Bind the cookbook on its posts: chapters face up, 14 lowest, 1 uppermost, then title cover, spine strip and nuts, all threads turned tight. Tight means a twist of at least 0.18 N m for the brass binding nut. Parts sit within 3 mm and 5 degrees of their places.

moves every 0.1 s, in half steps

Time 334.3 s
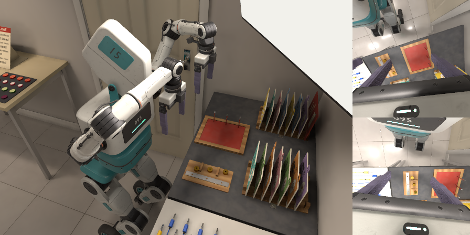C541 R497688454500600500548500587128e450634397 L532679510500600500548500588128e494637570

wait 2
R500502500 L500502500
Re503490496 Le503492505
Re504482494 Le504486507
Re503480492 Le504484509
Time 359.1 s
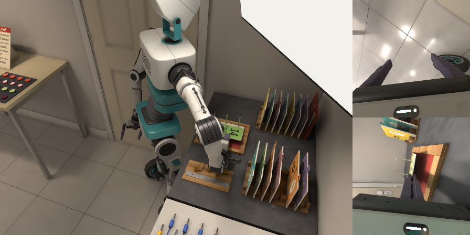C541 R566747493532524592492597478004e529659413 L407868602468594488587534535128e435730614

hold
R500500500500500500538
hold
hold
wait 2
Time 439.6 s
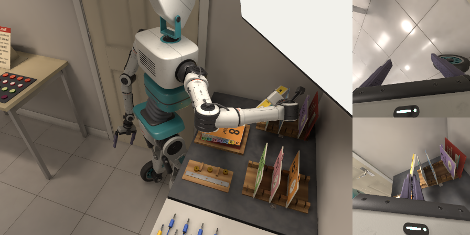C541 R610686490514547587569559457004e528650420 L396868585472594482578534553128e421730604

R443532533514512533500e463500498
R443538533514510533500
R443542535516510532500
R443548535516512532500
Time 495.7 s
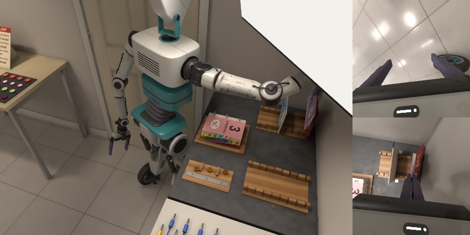C541 R666689506510594533594502466004e596660468 L389868569475594477567534566128e410730592

R469428433532502493500
R451442442531506500500
R432458453529512508500
R420476468524516517500
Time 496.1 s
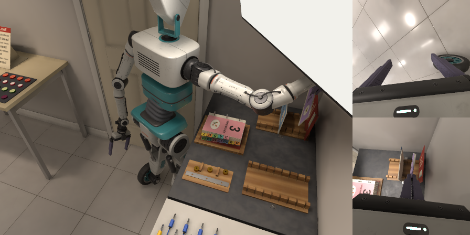C541 R654678494512584553591512461004e584658451 L389868569475594477567534566128e410730592

R413492482520518526500
R412504494519518529500e431492447
R413510500519518529500
R416516506519518529500
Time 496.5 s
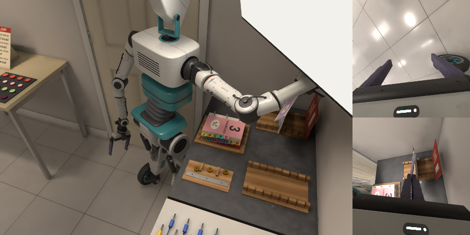C541 R635678493504577563581535452004e567656438 L389868569475594477567534566128e410730592

R419522513519516531500
R423532525519514531500
R426540534519514529500
R429548542519514529500
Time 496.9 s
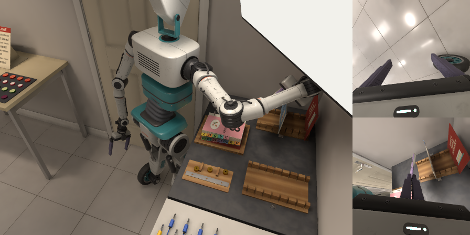C541 R618686499496567574565558451004e551656431 L389868569475594477567534566128e410730592

R432552547519514529500e446516484
R433554549521514530500e449520487
R433556551521514530500e451516491
R433556551519514529500e455514491
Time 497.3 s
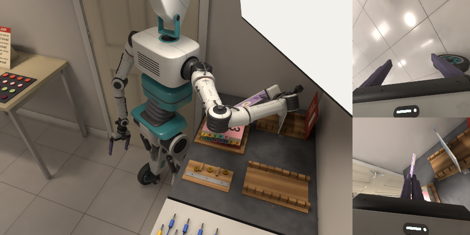C541 R604698510492553584544578456004e539659429 L389868569475594477567534566128e410730592

R433554551519514529500
R433554551519514529500
R435554550519512529500
R435554550520512526500
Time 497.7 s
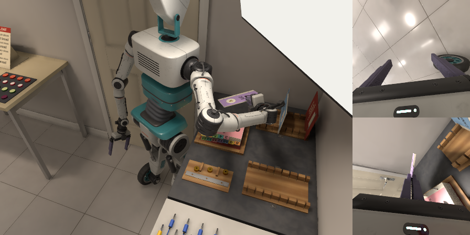C541 R589710521491538592522591465004e531662428 L389868569475594477567534566128e410730592

R436554547520514526500
R441548543517512525500e485516501
R450540538513510522500e503502501
R470526521507506514500e507498501
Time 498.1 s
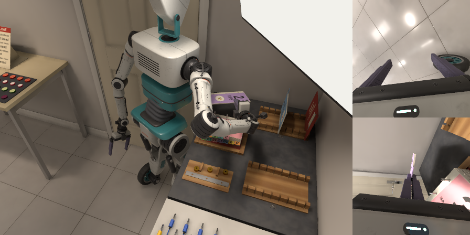C541 R577719530495524597502597476004e527665428 L389868569475594477567534566128e410730592

Re504496500
R499500498
hold
B500500499
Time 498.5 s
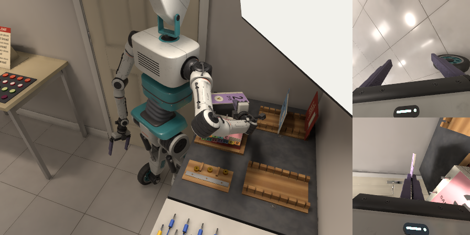C541 R577720530495525597502597475004e528665428 L389868569475594477567534566128e410730592

B500500491
B500500477
B500500460
L501500502 B500500447
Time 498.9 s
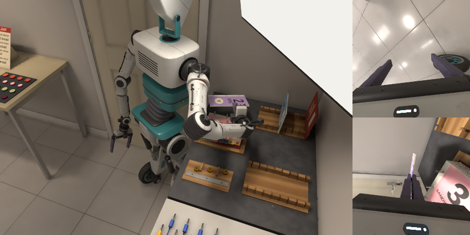C541 R576720522503525597500597475004e520665425 L392868577473594479573534560128e414730597

R499500498 B500500438
B500500433
B500500432
B500500437
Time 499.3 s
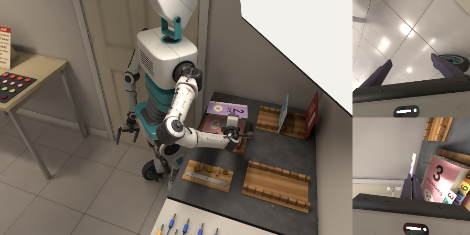C541 R570720502523525594495597476004e496665419 L401868594470594485583534544128e426730608

B500500446
B500500458
B500500473
B500500489
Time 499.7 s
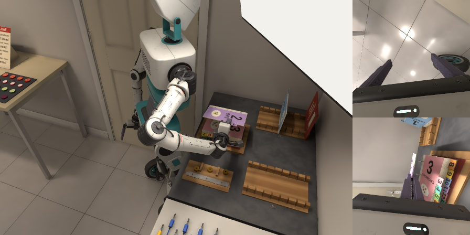C541 R565720492533525591492597477004e479665418 L408868602468594489588534534128e436730615

R502498504502498499500 L499500498
hold
R500500500
hold
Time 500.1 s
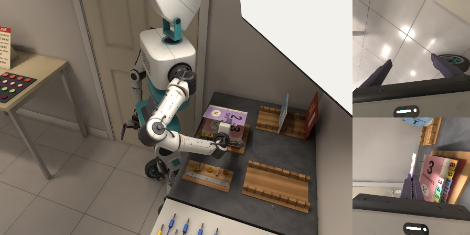C541 R565720493532524592493597477004e480665417 L407868602468594489588534534128e436730615

hold
hold
R502520504e517502494
R503540505501500502500e530504488
R504542503e530510489
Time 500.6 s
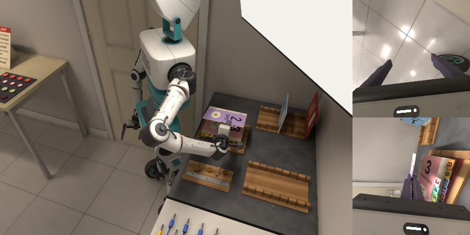C541 R565724493532524592492597478004e483666416 L407868602468594489588534534128e436730615

R503536501
R498536501
R498540501
R500526500
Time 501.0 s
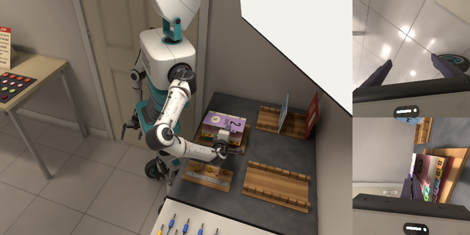C541 R565733493533524592492597478004e487670415 L407868602468594489588534534128e436730615

hold
hold
R500500500500500500538
hold
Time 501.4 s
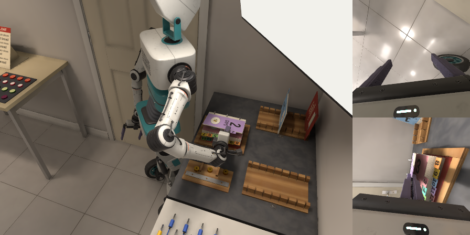C541 R565734493532524592492597478004e487670415 L407868602468594489588534534128e436730615

hold
hold
hold
hold
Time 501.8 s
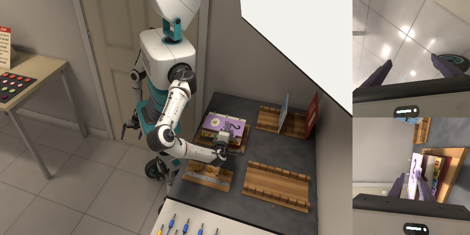C541 R565734493532524592492597478042e487670415 L407868602468594489588534534128e436730615

R498498496
R492498479
R489492463
R494456470497498499500
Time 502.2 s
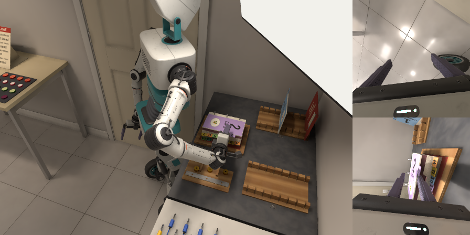C541 R564732488532524592492597477042e485669415 L407868602468594489588534534128e436730615

R505424488492494497497
R524432504484486495500e514458493
R542452513479478493495
R550464516476474492500
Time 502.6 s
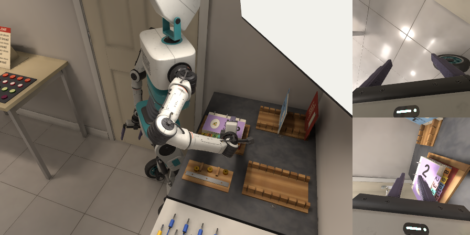C541 R569719489524533591498594466042e489659414 L407868602468594489588534534128e436730615

R550468516475474490500
R549468514475476490500
R549468514475476490495
R551468513475476490500
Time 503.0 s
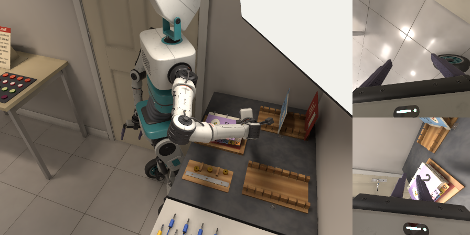C541 R581711492507552585515584447032e506655411 L407868602468594489588534534128e436730615

R551468513473476491500
R550468511473476491500
R552470510475474490496
R552468510475474490500
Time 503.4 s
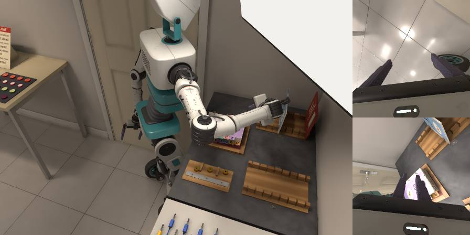C541 R592704494496568573532570437028e525657412 L407868602468594489588534534128e436730615

R552468510473476491497
R552470510473476491500
R553472512475474490500
R555478517475474490500
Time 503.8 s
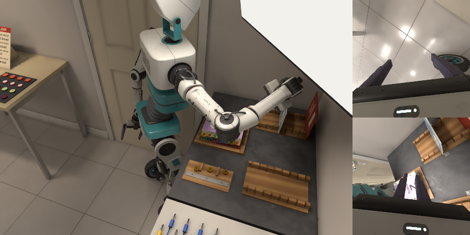C541 R604698497488582557550554432025e546660420 L407868602468594489588534534128e436730615

R556484524474474488500e593500561
R557494530476474487500e585490568
R558502536476472487497e580488572 Le495500503
R561510542476472487500e575488579
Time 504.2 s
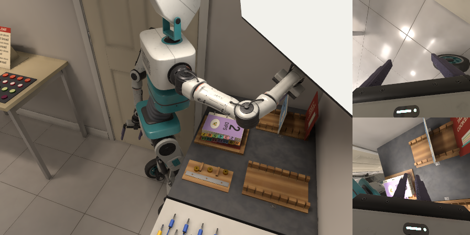C541 R615696503486591540565539435025e566659435 L408868602468594489588534534128e436730615

R563518547478472486500
R564524553480472486500
R565528555480472486500
R566528557480472486500
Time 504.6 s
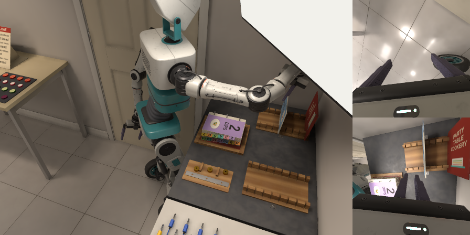C541 R629701514488597521581522446022e580657455 L407868602468594489588534534128e436730615

R567530559480472486500
R566534557479472484500
R562540554481474485500
R544556539488482488500
